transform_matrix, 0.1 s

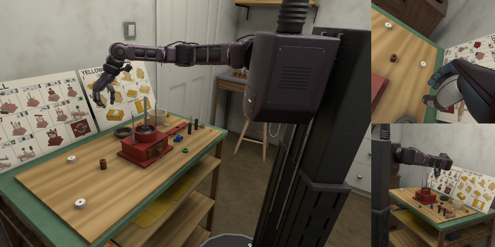R 607 -192 207, -13 -10 -99, 75 64 -16, 20, tips 13 23 104, 18 56 106, 3 55 105, -11 56 102, -23 58 92. Base. Camera 290 607 523, 1 -90 -43, -100 -4 5
matrix: -0.647 0.752 -0.126 0.607 0.763 0.639 -0.101 -0.192 0.005 -0.162 -0.987 0.207; gripper: 0.020; thumb: 0.013 0.023 0.104; index: 0.018 0.056 0.106; middle: 0.003 0.055 0.105; ring: -0.011 0.056 0.102; little: -0.023 0.058 0.092
base: 0.000 0.000 0.000

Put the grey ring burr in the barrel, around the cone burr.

matrix: -0.761 0.632 -0.149 0.603 0.649 0.740 -0.177 -0.202 -0.002 -0.231 -0.973 0.190; thumb: 0.013 0.023 0.105; middle: 0.003 0.056 0.106
